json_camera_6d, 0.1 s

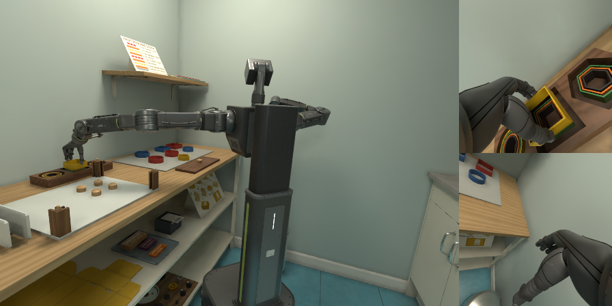R 227 -172 1677, -6 98 21, -45 -22 87, 81, tips 13 -10 103, 18 89 104, 3 90 105, -11 90 102, -24 88 86. L -733 38 1160, -7 97 22, 94 14 -32, 65, tips 13 -2 105, 20 -80 105, 5 -80 105, -9 -36 47, -18 -35 43. Base. Camera 406, 6 -97 -22
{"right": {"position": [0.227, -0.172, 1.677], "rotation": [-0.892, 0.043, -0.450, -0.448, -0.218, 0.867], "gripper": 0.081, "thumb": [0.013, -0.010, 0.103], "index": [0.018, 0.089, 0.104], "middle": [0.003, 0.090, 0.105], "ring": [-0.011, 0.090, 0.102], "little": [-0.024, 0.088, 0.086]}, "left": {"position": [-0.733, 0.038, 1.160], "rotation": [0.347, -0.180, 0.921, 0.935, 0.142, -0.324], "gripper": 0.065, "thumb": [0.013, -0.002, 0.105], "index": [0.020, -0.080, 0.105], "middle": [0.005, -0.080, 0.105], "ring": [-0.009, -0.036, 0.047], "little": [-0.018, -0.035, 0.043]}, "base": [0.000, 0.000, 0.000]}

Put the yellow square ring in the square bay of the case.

{"right": {"position": [0.227, -0.172, 1.677], "rotation": [-0.892, 0.041, -0.450, -0.448, -0.217, 0.867], "gripper": 0.081, "thumb": [0.013, -0.010, 0.103], "index": [0.018, 0.089, 0.104], "middle": [0.003, 0.090, 0.105], "ring": [-0.011, 0.090, 0.102], "little": [-0.024, 0.088, 0.086]}, "left": {"position": [-0.733, 0.042, 1.161], "rotation": [0.347, -0.180, 0.921, 0.935, 0.142, -0.324], "gripper": 0.050, "thumb": [0.014, -0.016, 0.105], "index": [0.021, -0.073, 0.107], "middle": [0.005, -0.072, 0.105], "ring": [-0.009, -0.036, 0.046], "little": [-0.018, -0.034, 0.044]}, "base": [0.000, 0.000, 0.000]}
